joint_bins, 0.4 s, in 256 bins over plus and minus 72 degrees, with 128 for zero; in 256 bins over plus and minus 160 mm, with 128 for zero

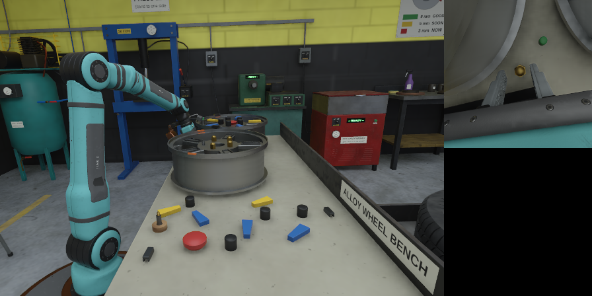R joints -7 4 110 -22 60 -100, 700 2 55, 16 -31 -94, -89 -45 0, 40. Base. Camera -382 -809 435, 82 49 -28, 51 -86 -3

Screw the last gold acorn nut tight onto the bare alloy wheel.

128 129 131 127 124 130 92 128 128 128
